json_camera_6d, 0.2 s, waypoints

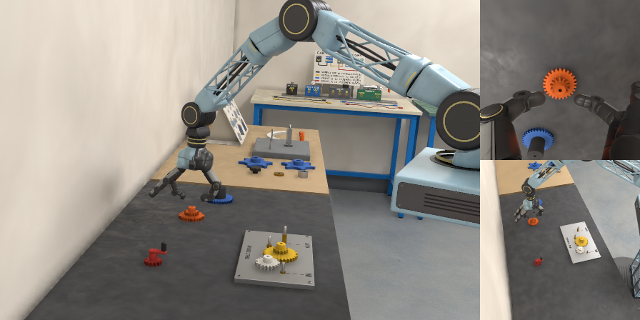R -152 125 1919, -9 97 24, -99 -11 7, 47, tips 0 -37 158, 30 125 157, 0 34 160, -30 124 157. Base. Camera 1521, 6 -97 -24
{"arm": {"position": [-0.152, 0.125, 1.919], "rotation": [-0.094, 0.235, -0.967, -0.992, -0.108, 0.071], "gripper": 0.047, "thumb": [0.000, -0.037, 0.158], "index": [0.030, 0.125, 0.157], "middle": [0.000, 0.034, 0.160], "ring": [-0.030, 0.124, 0.157]}, "base": [0.000, 0.000, 0.000]}

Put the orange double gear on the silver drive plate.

{"arm": {"position": [-0.157, 0.132, 1.925], "rotation": [-0.095, 0.243, -0.965, -0.991, -0.119, 0.067], "gripper": 0.047, "thumb": [0.000, -0.036, 0.158], "index": [0.030, 0.125, 0.157], "middle": [0.000, 0.034, 0.160], "ring": [-0.030, 0.125, 0.157]}, "base": [0.000, 0.000, 0.000]}
